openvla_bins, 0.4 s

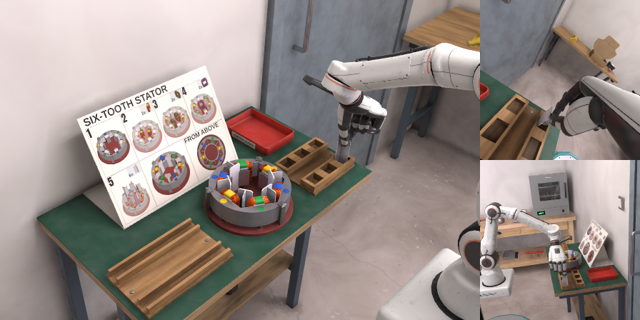R 320 -58 1514, -4 79 61, 71 -41 58, 0, tips 29 56 177, 30 75 177, 8 57 91, -14 53 84, -30 54 77. Base. Camera 961, 4 -79 -61

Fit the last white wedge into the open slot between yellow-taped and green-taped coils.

129 99 105 128 128 128 0 128 128 128 128 128 128 128 128 128 128 128 128 128 128 128 128 128 128
